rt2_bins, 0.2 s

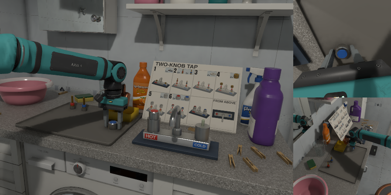R 683 -154 21, 0 0 -100, -8 100 0, 49. Camera -70 -622 381, 89 38 -26, 40 -91 4

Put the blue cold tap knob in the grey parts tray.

0 128 128 129 128 128 128 116
